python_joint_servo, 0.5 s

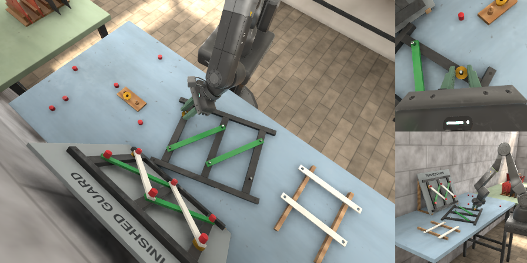R joints -13 36 108 111 -33 116, 476 7 881, 44 -42 -79, -69 -72 -1, 26. Torso joints 456. Camera 794 208 1564, -37 -17 -91, -52 85 5
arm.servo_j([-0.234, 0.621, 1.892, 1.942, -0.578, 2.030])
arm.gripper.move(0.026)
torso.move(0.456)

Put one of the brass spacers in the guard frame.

arm.servo_j([-0.233, 0.619, 1.892, 1.945, -0.578, 2.024])
arm.gripper.move(0.042)
